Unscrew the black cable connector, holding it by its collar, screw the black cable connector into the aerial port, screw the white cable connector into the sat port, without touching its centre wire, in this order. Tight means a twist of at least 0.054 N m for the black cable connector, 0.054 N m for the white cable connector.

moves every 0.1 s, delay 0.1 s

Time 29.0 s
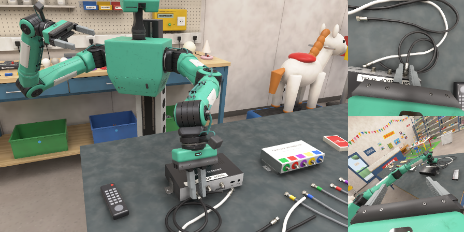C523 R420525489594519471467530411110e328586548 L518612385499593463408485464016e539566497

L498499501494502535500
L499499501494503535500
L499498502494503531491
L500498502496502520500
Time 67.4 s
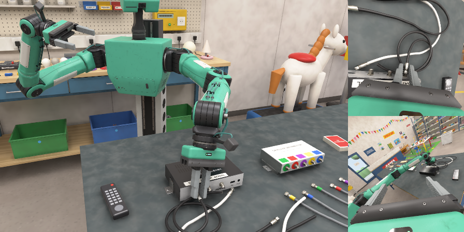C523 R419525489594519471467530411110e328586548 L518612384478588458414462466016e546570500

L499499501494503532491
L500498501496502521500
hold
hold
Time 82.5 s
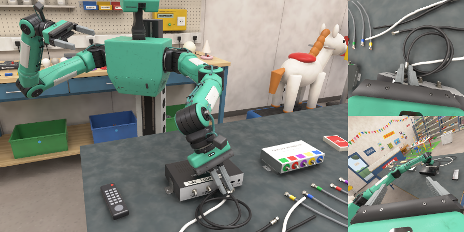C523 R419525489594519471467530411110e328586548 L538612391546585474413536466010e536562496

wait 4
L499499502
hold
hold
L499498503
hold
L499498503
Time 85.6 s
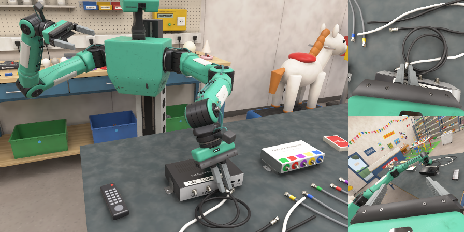C523 R419525489594519471467530411110e328586548 L538612392524591465408510463010e551564501

L499499503491500527500
L499499502491500527500
L499499501493500525500e523511514
L499499500495501522500
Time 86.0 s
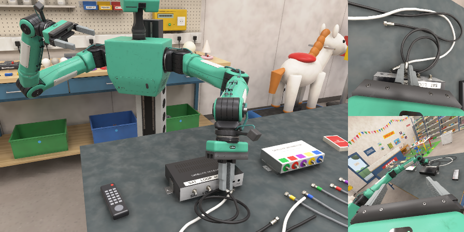C523 R420525489594519471467530411110e328586548 L538612392489587453411470465010e565569509

L499499500497502519500
L500499499498502518500
L500499499499502516500
L500498499498502512500
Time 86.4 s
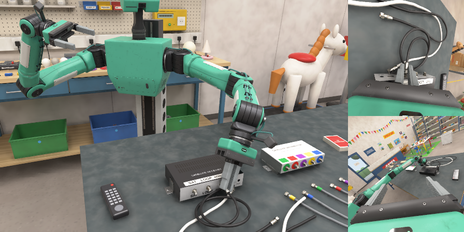C523 R419525489594519471467530411110e328586548 L537612392465580451422446469010e568574512

L500498499498501507500
hold
hold
L500498500
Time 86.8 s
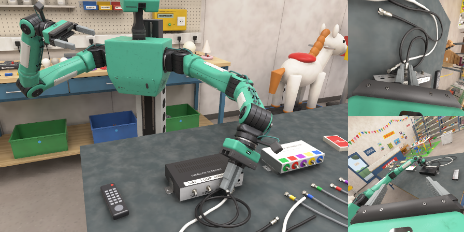C523 R419525489594519471467530411110e328586548 L537612392459577450425441470010e569575512

L500499501500499500510
L500499502500499500506
L499499502500500497500
L499499502505500486500
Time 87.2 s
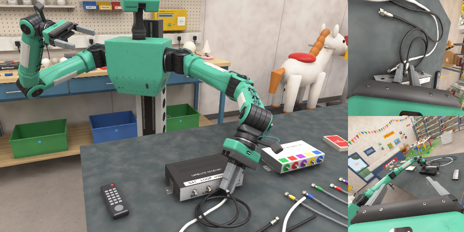C523 R420525489594519471467530411110e328586548 L538612392461577450424442470016e569575512

L499498502510500474500
L499497501512500467500
L500497501511500465500
L501498502511500465500
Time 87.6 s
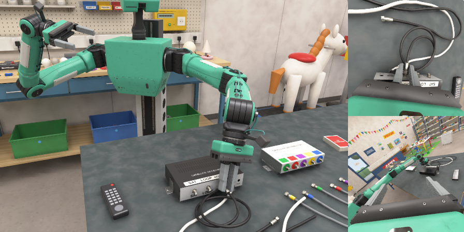C523 R419525489594519471467530411110e328586548 L537613392496593465408483464016e556567503

L501498502511500465500
L500497502511500464500
L499496502510500466491
L499496503506500478500
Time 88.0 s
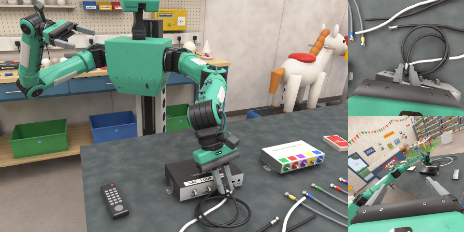C523 R419525489594519471467530411110e328586548 L538613392541589480412533466011e532563495

hold
hold
L500498503499500502500
R499499502 L499499503496499513500
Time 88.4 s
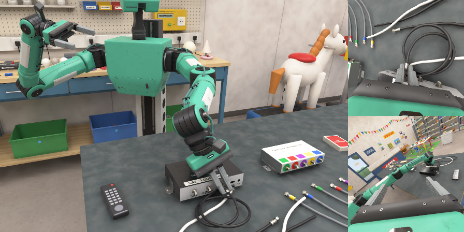C523 R419525489594519471467530411110e328586548 L538612392547586482415539466010e529563494

Re501501499 L499499502492499526500e546498510
L499499503490500534500
L499499503489500535500
L499499503489500534500
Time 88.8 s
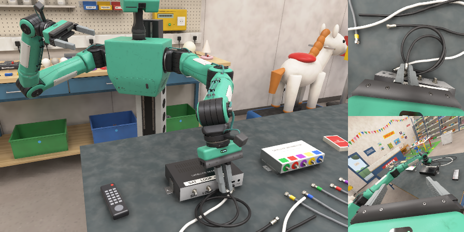C523 R420525489594519471467530411110e328586548 L538613392508595468407495463010e551564501

L498498502489501534500
L498499503490501534500
L499498503490501532506
L500498503494500520500
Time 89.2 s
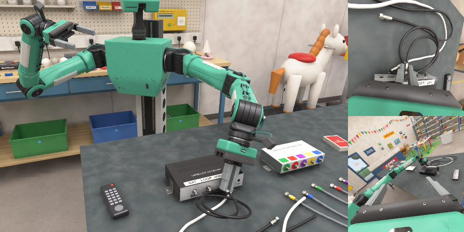C523 R420525489594519471467530411110e328586548 L537612392464581453421447469017e567574510

L501498502498500507500
L498498501
R498500501 L499499501501500498500
L500500502504500486500e487487490
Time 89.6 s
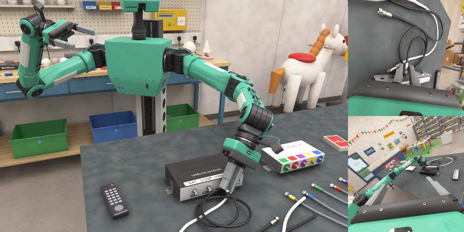C523 R419525489594519471467530411110e328586548 L537612392460578452424442470016e568576511

L500499502508500473500
L498498502511500466500
L499498501511499465500
L500498501511499465500
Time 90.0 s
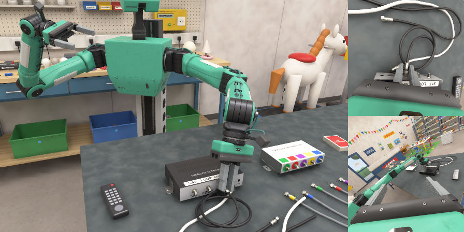C523 R419525489594519471467530411110e328586549 L537613392496593465408483464016e556566503

L501498502511499465500
L500497502511500465500
L500497502510500467491
R500499501 L499497503506500478500
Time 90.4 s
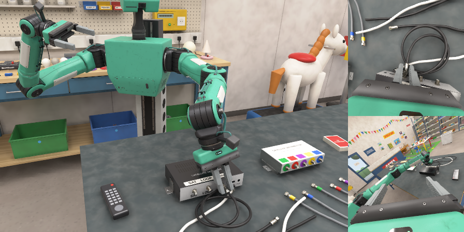C523 R419525489594519471467530411110e328586548 L538613392541589480412533465012e532563495

hold
hold
L500498503500500502500
L499499503496500514500
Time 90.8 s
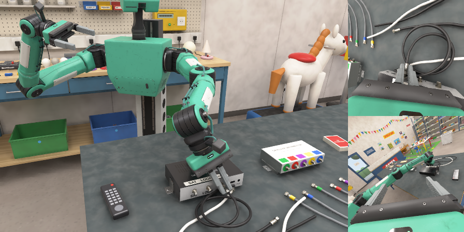C523 R420525489594519471467530411110e328586548 L538612392547586482415540466010e527563494

Re501500499 L499499503492500526500e550499511
R501499502 L499500503489500533500
L499500503489500535500
L499500503490500535500
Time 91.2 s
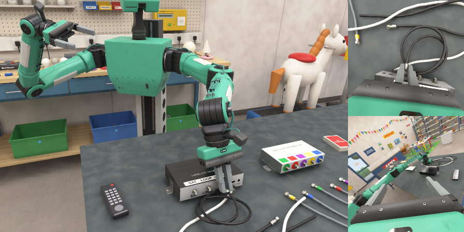C523 R420525489594519471467530411110e328586548 L538612392514594470407502463010e545563499

L498499503490501534500
L498499503490501534500e534522521
L498499503490501532506
R498499502 L499499503494500520500
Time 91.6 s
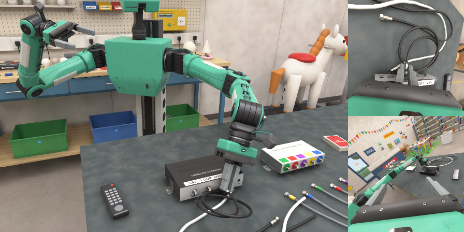C523 R420525489594519471467530411110e328586548 L537612392464581453421447469016e567573510

L500499503498500507500
hold
L499499501501500498500
L500499501504500486500
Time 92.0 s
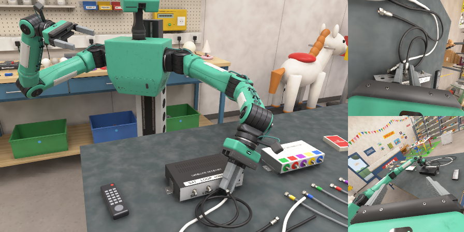C523 R419525489594519471467530411110e327586549 L537612392460578452424442470016e568575512

L500499502508500473500
L499498502511499466500
L499498501511499465500
L500497501511500465500
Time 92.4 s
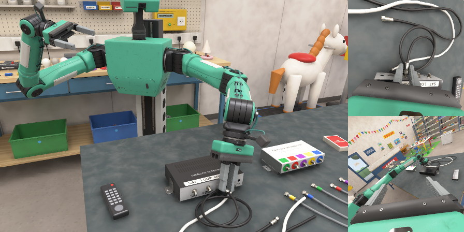C523 R419525489594519471467530411110e328586548 L538613392491592463410476464016e560569506

L501498502511500465500
L500498502511500464500
L499497502510500466491
L498496503506500478500
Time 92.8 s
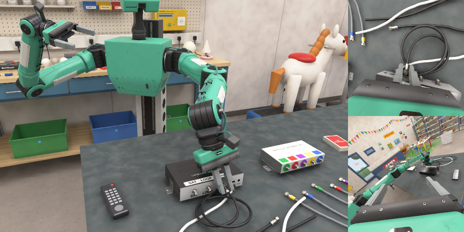C523 R419525489594519471467530411110e328586548 L538613392541589480412533466016e532563495

hold
hold
R501498502 L500498504
hold
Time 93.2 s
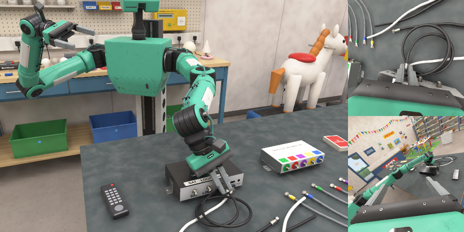C523 R419525489594519471467530411110e327586548 L538612392548586482415540466010e528563494

R499499502 L499498503
hold
hold
L499499504497499514500e519498504
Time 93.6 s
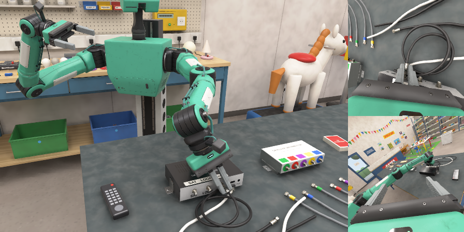C523 R419525489594519471467530411110e327586548 L538612392548586482415540466010e528563494

L499500504493499528500e547498511
L499500504490500535500
R501499502 L499499504490500535500
L499499503490500534500
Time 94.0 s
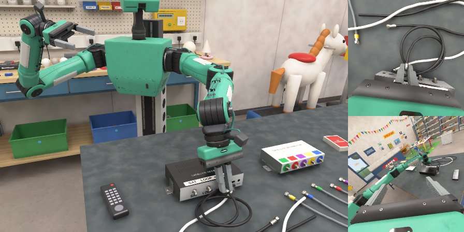C523 R419525489594519471467530411110e327586549 L538612392513595471407502463010e545563499

R498499501 L498499503490501534500
L498499503490501534500
L499499503491501532506
L499498503494501521500
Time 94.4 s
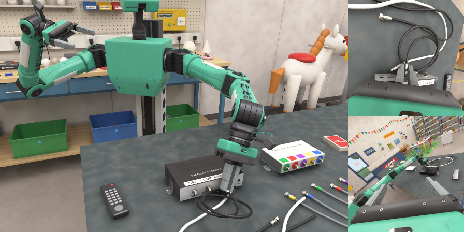C523 R419525489594519471467530411110e327586549 L538612392468584455418452468010e563571508

L500498503498500508500
hold
L500499501501500497500
L500500501505500486500e484486489
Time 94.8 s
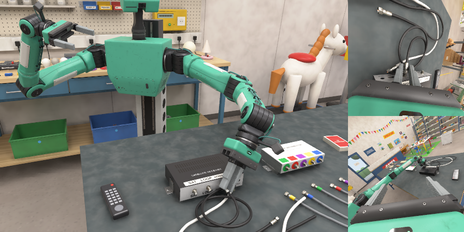C523 R419525489594519471467530411110e327586549 L538612392459578453424442470016e567576511

R500499502 L499499502508499473500
L498498502510499466500
L499498502511499465500
L501498502511500465500
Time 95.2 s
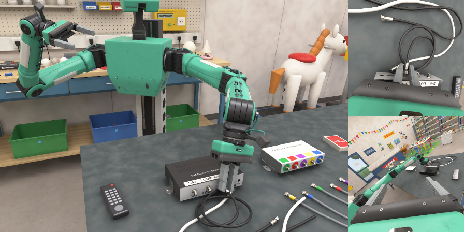C523 R419525489594519471467530411110e327586549 L537613392496594466408483464016e555566503

L501498503511500465500
L501498503511500464500
L499496502510500466491
L499496503506500478500
